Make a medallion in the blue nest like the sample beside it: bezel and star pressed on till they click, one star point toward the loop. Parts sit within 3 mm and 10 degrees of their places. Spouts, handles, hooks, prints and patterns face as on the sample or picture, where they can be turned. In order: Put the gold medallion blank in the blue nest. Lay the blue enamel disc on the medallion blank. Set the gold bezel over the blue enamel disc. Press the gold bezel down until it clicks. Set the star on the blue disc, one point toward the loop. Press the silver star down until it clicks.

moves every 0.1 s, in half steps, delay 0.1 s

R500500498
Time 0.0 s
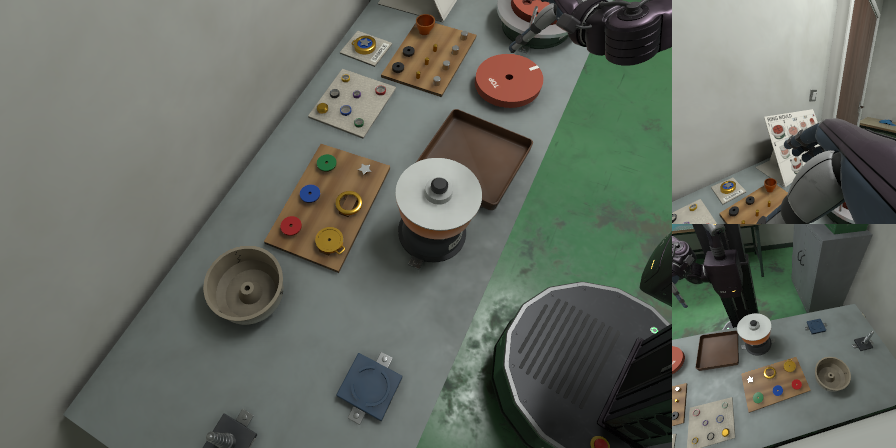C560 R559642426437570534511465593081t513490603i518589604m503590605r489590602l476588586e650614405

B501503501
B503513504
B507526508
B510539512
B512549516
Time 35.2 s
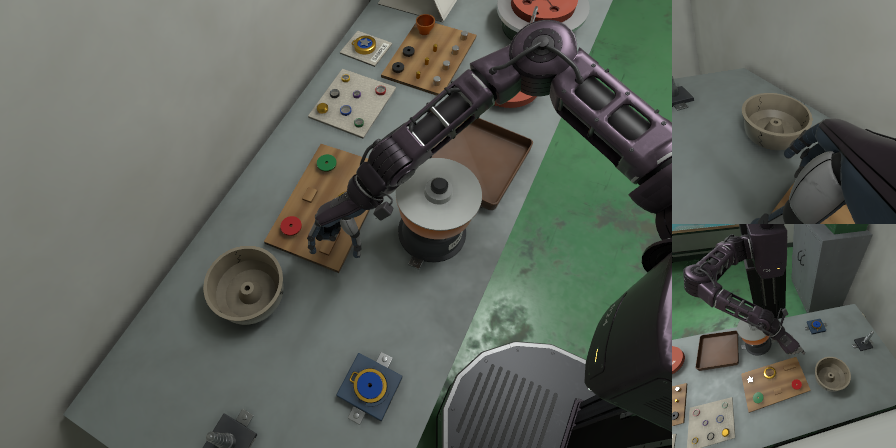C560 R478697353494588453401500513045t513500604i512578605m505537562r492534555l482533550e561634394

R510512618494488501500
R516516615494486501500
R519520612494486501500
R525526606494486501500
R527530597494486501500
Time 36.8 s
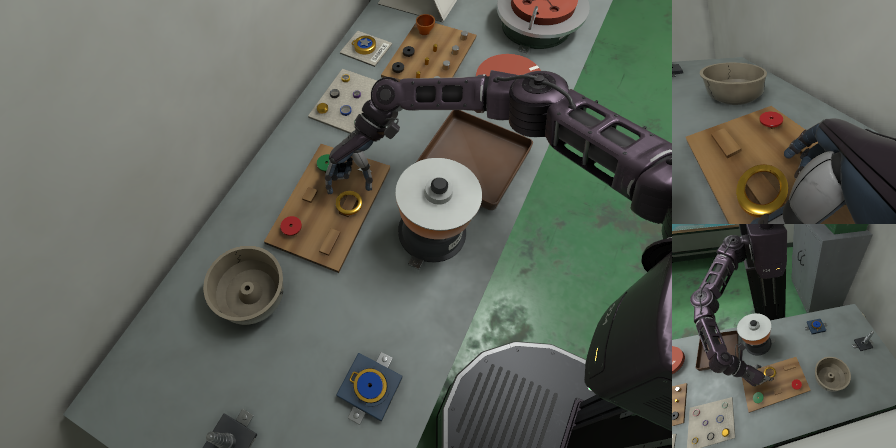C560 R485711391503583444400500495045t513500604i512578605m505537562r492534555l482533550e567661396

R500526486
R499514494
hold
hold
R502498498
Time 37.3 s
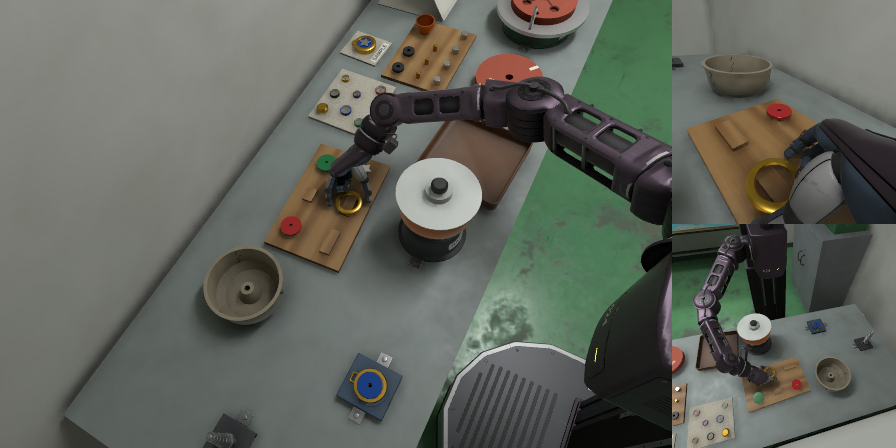C560 R484716388503583444400500495045t513500604i512578605m505537562r492534555l482533550e567664395

hold
Rt500512500i500487500
hold
Rt500511500i500494500
Rt500499500i500498500
Rt500504500i501493500m500500499r500500499l500500499
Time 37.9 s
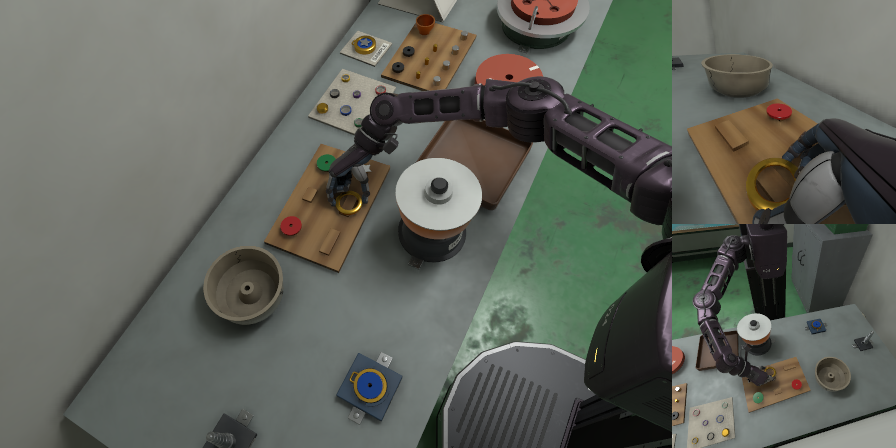C560 R484716388503583444400500495035t513507605i512572605m505537562r492534555l482533550e567664396

Rt500508500i501487500m500500497r500500497l500500498
R500490498t500511499i501487499
R502472498t501513499i501487499m500500497l501500498
R501446496500502500500t501514499i501488499m500500497r500500498l501500498
R501420494500504500500r500500498
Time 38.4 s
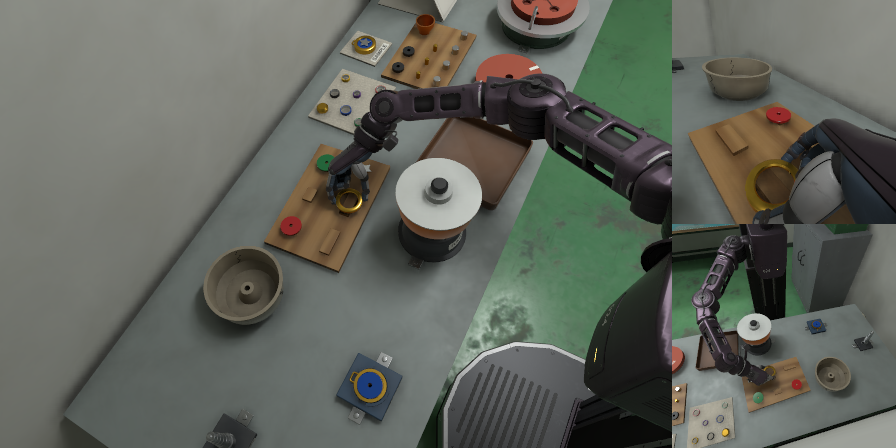C560 R484713388503583444400500495034t512506604i512569605m505537559r492534553l483533548e567663396

R500400488500506500500m500500497r500500498l500500498
R502388482500506500500e527434521
R504386473500506500500m500500498r500500498l500500498e521434517
R505390465500506500500m500500498r500500498
R506392453500506500500
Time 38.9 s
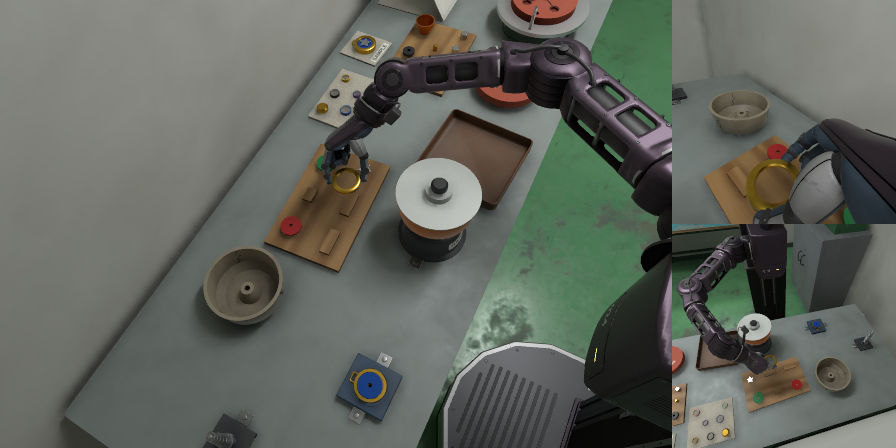C560 R484688385500583444400500500034t512506604i512569605m505537555r492534550l483533545e573649401

R506400441500506500500e515434504
R507406430500506500500m500501499r499501499l500501499
R507418418500508500500
R510430408498508500500
R508444400498508500500
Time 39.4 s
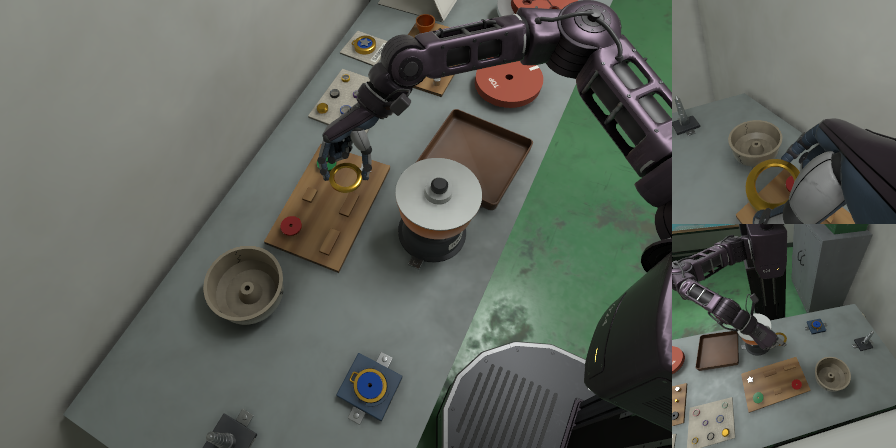C560 R486665369496583445400500506035t512506604i512569605m505538553r491534548l482534544e577633402

R510458394500506500500r500501499l500501500
R509470388500506500500e485442478
R511484386500508500500e480438470
R512498383498508500500e471440464
R512514383498508500500
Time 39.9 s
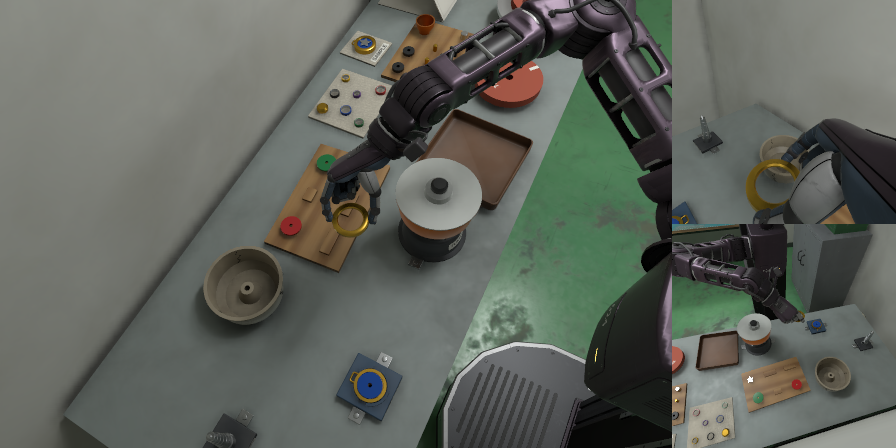C560 R488658342493583445401499512035t512506604i512569605m505538553r491535547l482534543e574620397

R511526387498508498500
R509538392500508498500
R508552398500508500500
R508566408500508500500
R507576416498508500500
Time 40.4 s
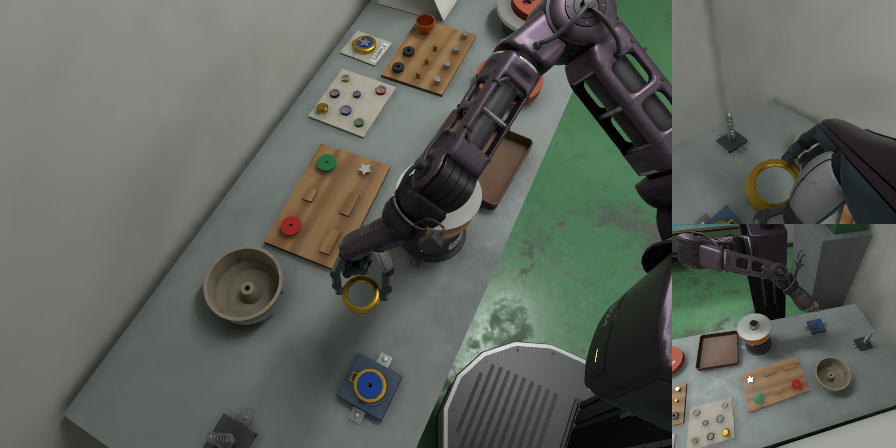C560 R491667316490583446402500518035t512506604i512569605m505538553r491535547l482534543e562612386

R506586426498508500500
R506596439498508500500
R505604451500508500500e443594469
R503610463500508500500e456598474
R502606473500508502500e468596476
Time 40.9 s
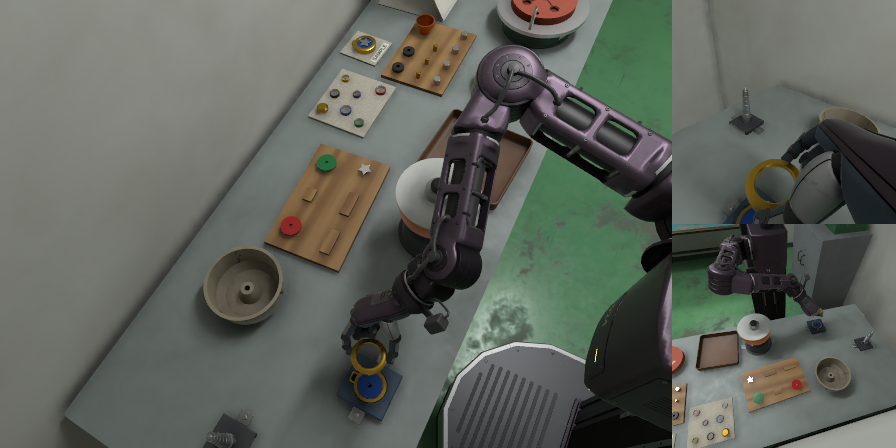C560 R493690301487583446403501525035t512506604i512569605m505538553r491535547l482535543e546631379

R502602484500506502500
R503580492500504500500
R503558495e497548492
R502530498500502500500t502513500r500501499l500501499
hold
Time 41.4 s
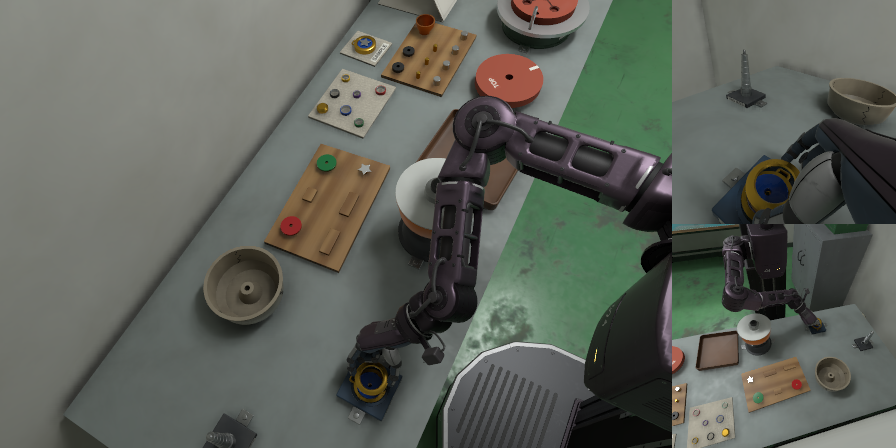C560 R493710298484583446404500528035t512506604i512569605m505538553r491535547l482535543e541651375

hold
hold
R499508496498500502500
R497516492497500505500
R497520492
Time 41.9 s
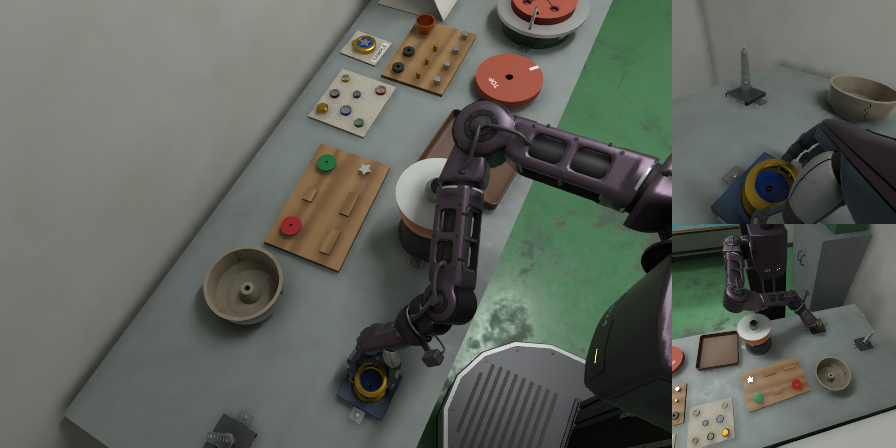C560 R493712297483582446404500529035t514506605i512569605m505538553r492536547l482535542e541653375

R497514494498500502500
R499510496
R500506498
R500504498
Rt499513499
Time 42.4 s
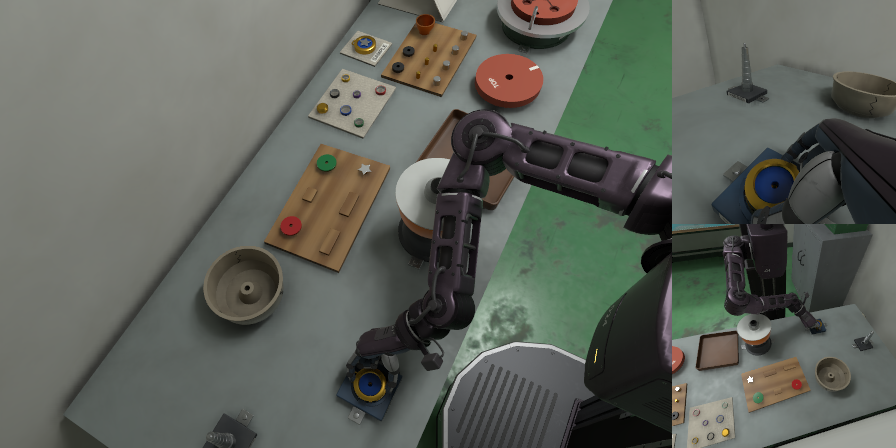C560 R492715297482581444404499529035t514506605i512569605m505538553r492536547l482535542e542657375

hold
hold
Rt500512499i501489499
Rt500506501i501497501m500500501r500500501
Rt499496501i500506501m500499504r500500502l500500501
Rt500488500i500516500m500498506r500499503l501498502
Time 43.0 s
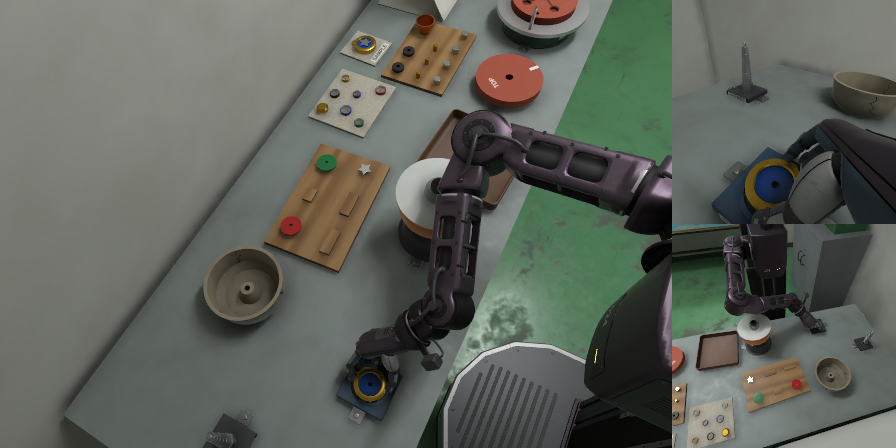C560 R492715297482581444404499529035t513506605i513570606m505538553r492536547l482535542e542658375

Rt500488499i500518498m500500506r500499504l501497504
Rt500487497m500500505r500498507l501498506
R502500498t500493498m500500504
hold
Rm500500501
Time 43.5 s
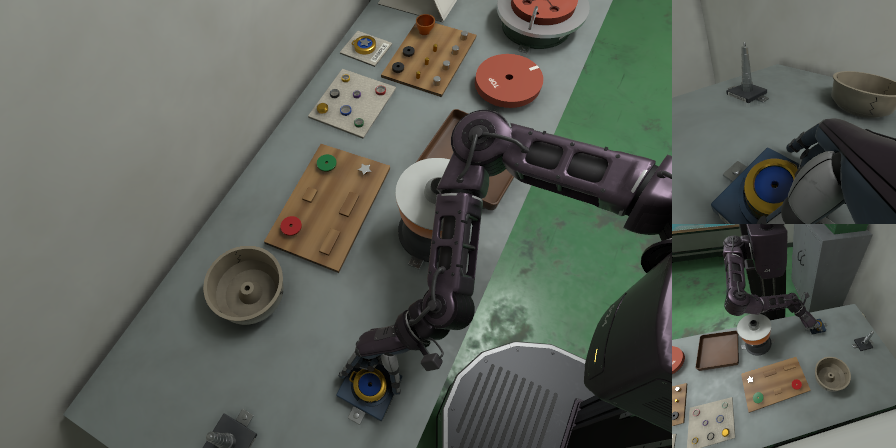C560 R492715297482581445404499529058t513491604i513588604m505537561r492534554l482533548e542658375

Rl500500501
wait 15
R499498496502500500500t500506501i500495501
R499496494504500497500t500511498i499489495
R499494492506500497500t500515492i500488491
R499492492508500497500t500513487i500491488
R499492492508500497500t500511489i501492490
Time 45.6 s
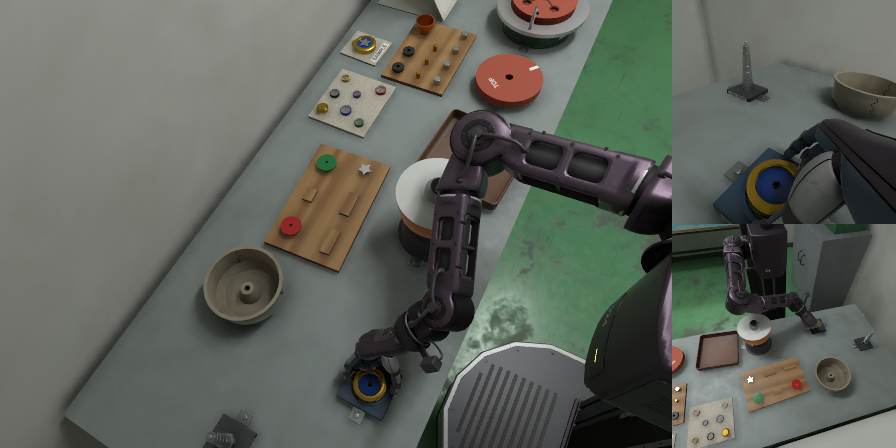C560 R492715296483583446404499529042t513501602i512575602m505536562r492534555l482533550e541656373

R499494492508500499500t499504499i500496499
R501496494506500499500t501514498i502485495m500500498r500500498l500500498e490486487
R501498496506500497500t500502499i500498499m500501500r500501500l501500500e490482487
R500498498506500497500t501513495i502488495m500500498r500500499l500500499
R500500498508500497500t500496498i499505500m500500501r500500501l500500501
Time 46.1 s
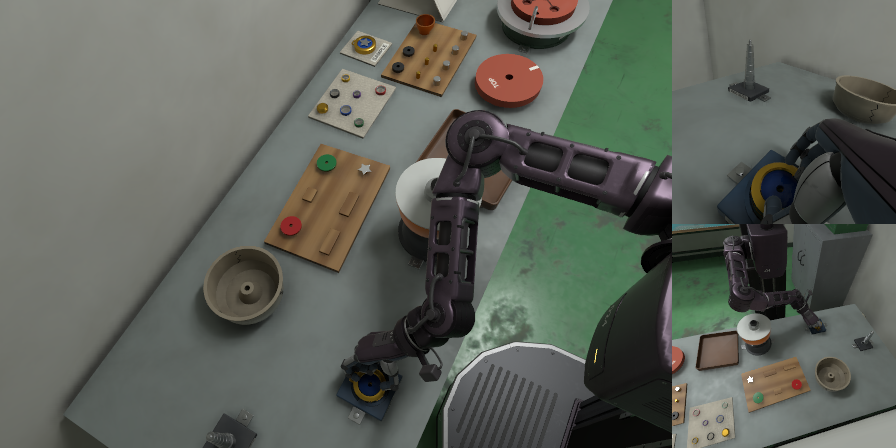C560 R492714295485586451404499529020t513516593i514561592m505537561r492534554l482533549e538652370

R500500498508500497500
R500498498508500497500
R500498498506500499500
R502500498506500499500
R501500496506500497500
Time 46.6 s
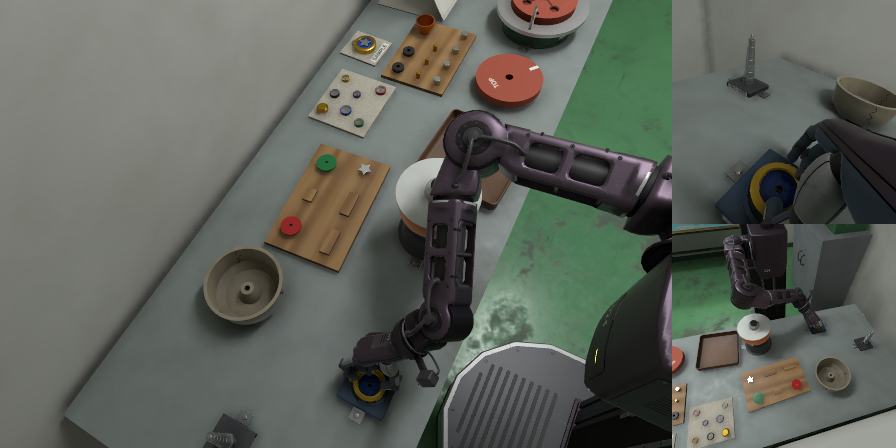C560 R492713295487589456404500529026t513513591i513566592m505537562r492534555l482533550e536649368

R501500496508500497500
R500502498
R500506500
R502510500
R502510498
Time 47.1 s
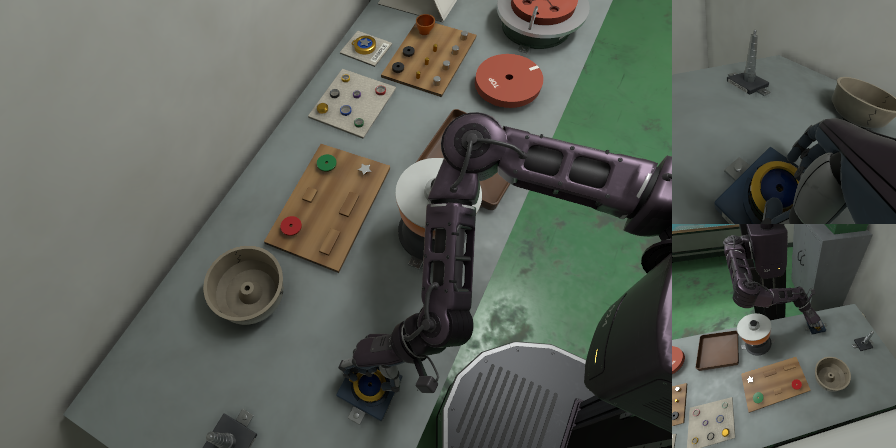C560 R492714295488591460404500529026t513513591i513566592m505537562r492534555l482533550e535649366

R500508498
R500508498
R502510498i500501500
R502514498
R500518498t499499500
